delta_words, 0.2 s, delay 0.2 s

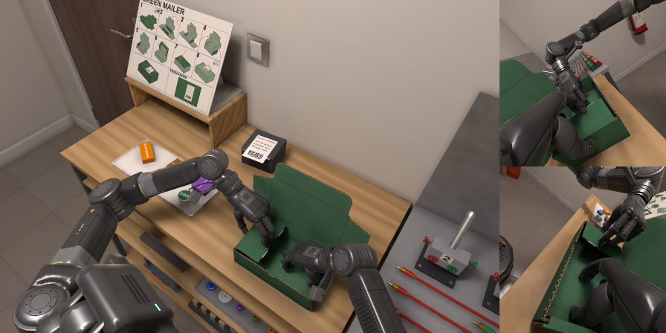R 131 848 414, 0 100 1, -74 -1 68, 52, tips 15 13 124, 24 81 126, 6 80 125, -10 40 66, -21 39 60. L 16 792 499, 18 96 -19, -78 26 57, 53, tips 15 -13 124, 24 -80 125, 7 -82 125, -10 -40 66, -21 -39 60. Base. Camera 1686, 0 73 69, 100 0 0

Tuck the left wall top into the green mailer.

R right 1 down 16 near 2 tipnear 1 open 4t500497500i501503500m500500501r500500500l501500500 L down 7 away 1 tipaway 1 tipleft 2 close 8t500499500i500509500m500505500r500500501l501500500 B500500500
